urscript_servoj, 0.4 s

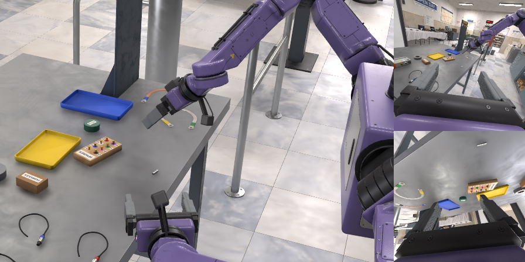R joints 136 27 36 111 57 65 -92, 586 -206 123, 59 -25 -76, 39 92 0, 94. L joints 126 94 44 109 13 -62 99, 481 279 197, 35 -93 -7, -93 -35 1, 94. Torso joints 720. Camera 285 1258 894, 12 -87 -48, -98 -18 9
servoj([2.3785, 0.4787, 0.6236, 1.9427, 1.0031, 1.1277, -1.6106]) # right
rq_move(0) # right
servoj([2.1953, 1.6433, 0.7654, 1.9001, 0.2236, -1.0811, 1.7234]) # left
rq_move(0) # left
set_torso([0.720])

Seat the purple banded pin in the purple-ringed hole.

halt
